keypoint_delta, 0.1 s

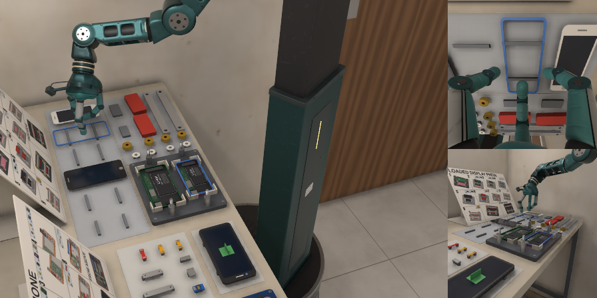R -361 979 1320, 1 100 -1, 14 0 99, 57, tips 0 -52 152, 42 24 153, 10 -6 134. Base. Camera 1030, 2 63 77, 100 -3 0

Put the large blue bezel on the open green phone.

R500512499497501502497500502t500500500i500500501m500500500 B500500500
